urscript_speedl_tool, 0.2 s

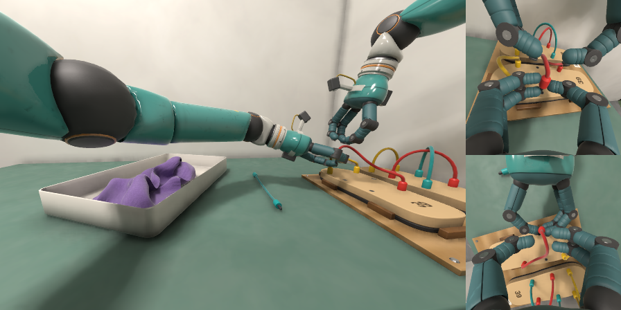R 257 48 370, -30 95 3, 11 0 99, 24, tips 0 -21 130, 12 19 130, -12 20 130. L 258 90 365, 93 33 -17, -9 -22 -97, 7, tips 0 13 130, 12 -11 130, -12 -11 130. Base. Camera 161, 0 20 98, 100 0 0

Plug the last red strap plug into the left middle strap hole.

speedl(in_tool([0.002, 0.008, -0.008, 0.24, -0.13, -1.00]), a=5) # right
rq_move(207) # right
set_thumb([0.000, 0.000, 0.000]) # right
set_index([0.000, 0.000, 0.000]) # right
set_middle([0.000, 0.000, 0.000]) # right
speedl(in_tool([0.000, 0.000, 0.000, 0.00, 0.00, 0.00]), a=5) # left
rq_move(255) # left
set_thumb([0.000, 0.000, 0.000]) # left
set_index([0.000, 0.000, 0.000]) # left
set_middle([0.000, 0.000, 0.000]) # left
set_base([0.000, 0.000, 0.00])
